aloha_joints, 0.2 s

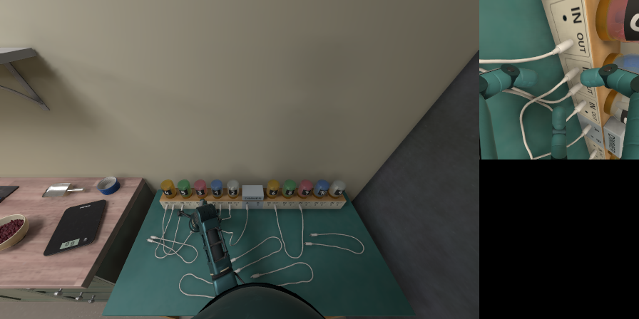R joints -40 9 105 18 -93 65, 449 289 72, 66 13 -74, 67 -55 50, 54, tips 0 -35 142, 31 18 143, -31 18 143. Torso joints 720. Base. Head 17 43. Camera 109 24 801, 70 22 -68, 30 -96 0
[-0.690, 0.166, 1.824, 0.312, -1.621, 1.127, 0.36, 0.000, -0.035, 0.142, 0.031, 0.018, 0.143, -0.031, 0.018, 0.143, 0.720, 0.000, 0.000, 0.000, 0.300, 0.748]

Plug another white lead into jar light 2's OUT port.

[-0.724, 0.217, 1.774, 0.380, -1.721, 1.063, 0.47, 0.000, -0.044, 0.151, 0.037, 0.021, 0.151, -0.037, 0.021, 0.151, 0.720, 0.000, 0.000, 0.000, 0.298, 0.748]
